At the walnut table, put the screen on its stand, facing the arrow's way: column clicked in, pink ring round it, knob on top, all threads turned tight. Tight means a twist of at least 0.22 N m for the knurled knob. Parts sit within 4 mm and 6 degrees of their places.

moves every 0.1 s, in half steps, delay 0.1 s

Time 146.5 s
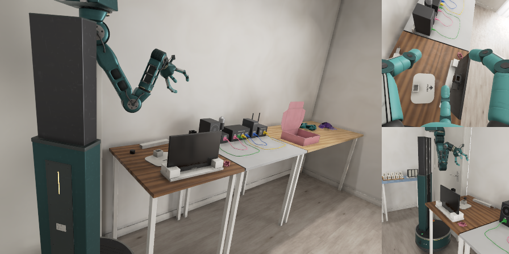C516 R488533593561564547548517414091t500446652i546527653m453527652e432558539

B512499480
B509499484
R498500499 B507499487
R498500499 B505499491
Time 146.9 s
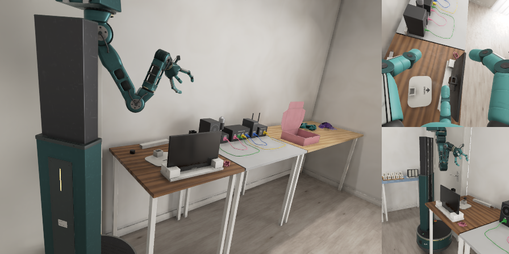C516 R493534592563564543543517411091t500446652i546527653m453527652e435558541

B502500495
hold
hold
B500500500
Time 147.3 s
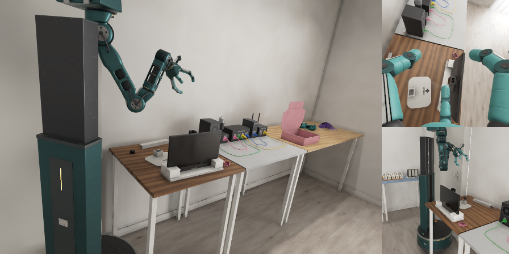C516 R494534593563564543543517411091t500446652i546527653m453527652e435558541

R500502500
R500508500e500508500
R499518502e502518501
R500526500e502526501
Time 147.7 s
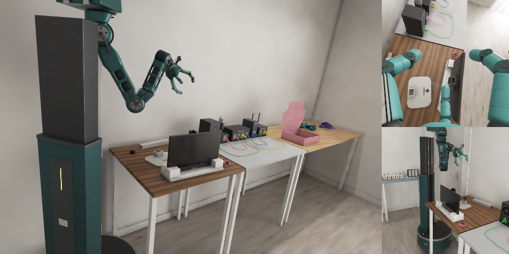C516 R494536593563564543543517411091t500446652i546527653m453527652e435560541

R500532500e502532501
R500540500e500540500
R500548500e496546499
R500554500e493548496
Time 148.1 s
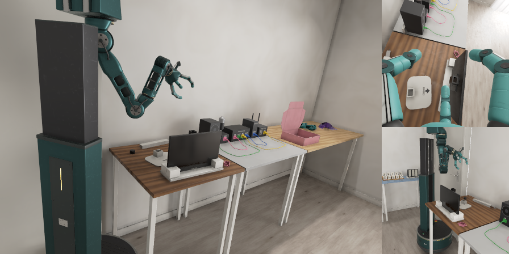C516 R494544593563564543543517411091t500446652i546527653m453527652e435568541

R500550500e494546498
R500544500e498544499
R500540500e502542501
R500542500e502542501
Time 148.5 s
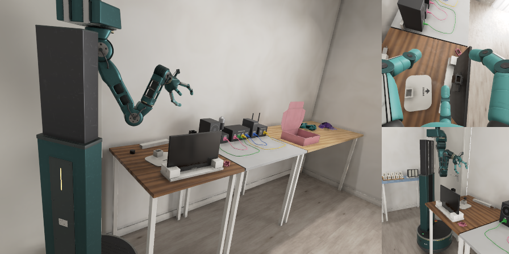C516 R494554593563564543543517411091t500446652i546527653m453527652e434578541

R500542500e500542500
R500544500e498542499
R500542500e500542500
R500542500e500542500
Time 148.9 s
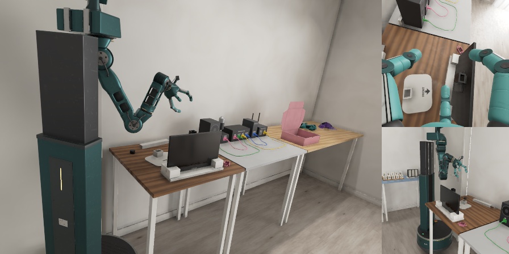C516 R494564593563564543543517411091t500446652i546527653m453527652e434587541

R500540500e502542501
R500540500e502542501
R500542500e500542500
R500542500e500542500
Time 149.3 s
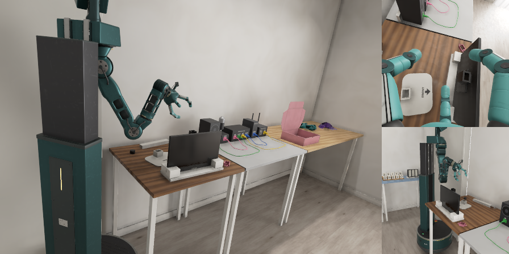C516 R494572593563564543543517411091t500446652i546527653m453527652e434596541

R500540500e502542501
R500540500e502542501
R500544500e498542499
R500542500e500542500
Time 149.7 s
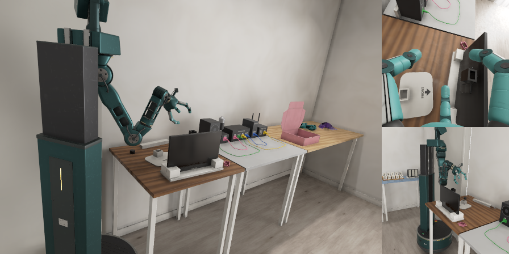C516 R494582593563564543543517411091t500446652i546527653m453527652e434605541

R500540500e500542500
R500540500e500542500
R500542500e500542500
R500540500e502542501
